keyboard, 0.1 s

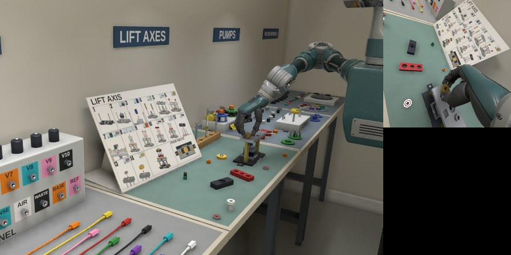R 225 385 1327, 2 100 1, -99 2 -16, 18, tips 15 31 124, 24 64 125, 6 64 125, -10 41 61, -21 40 56. Base. Camera 504, 1 27 96, 100 -5 0

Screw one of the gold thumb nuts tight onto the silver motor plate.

> q2 x15 ring 0 0 -2
